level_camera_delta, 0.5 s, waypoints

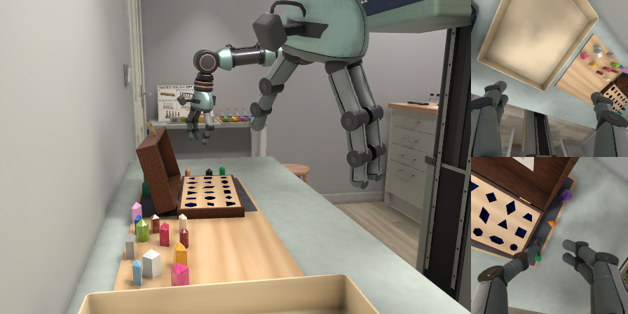R -115 196 1196, -11 99 7, -61 -12 79, 41, tips 0 -30 145, 12 28 146, -12 28 146. L 74 69 396, -4 97 26, -64 -22 74, 126, tips 0 75 145, 12 -74 147, -12 -74 147. Base. Camera 348, 0 21 98, 100 0 0

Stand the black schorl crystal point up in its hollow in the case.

R509525497495568503499t500500500i500500500m500500500 L500500500 B500500500
